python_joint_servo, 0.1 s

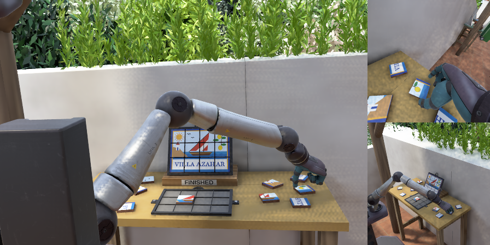R joints 36 52 -32 65 54 31 -5, 538 -547 39, 37 10 -92, 30 -96 2, 43, tips 15 7 125, 15 86 126, 6 44 74, -10 40 66, -22 39 60. Torso joints 533. Base. Camera -634 -350 500, 96 17 -20, 16 -98 -6
arm.servo_j([0.627, 0.905, -0.556, 1.138, 0.943, 0.543, -0.091])
arm.gripper.move(0.043)
arm.move_thumb(0.015, 0.007, 0.125)
arm.move_index(0.015, 0.086, 0.126)
arm.move_middle(0.006, 0.044, 0.074)
arm.move_ring(-0.010, 0.040, 0.066)
arm.move_little(-0.022, 0.039, 0.060)
torso.move(0.533)
base.move(0.000, 0.000, 0.000)

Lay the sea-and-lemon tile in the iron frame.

arm.servo_j([0.626, 0.916, -0.549, 1.148, 0.950, 0.521, -0.094])
arm.move_ring(-0.010, 0.040, 0.065)
arm.move_little(-0.021, 0.039, 0.059)
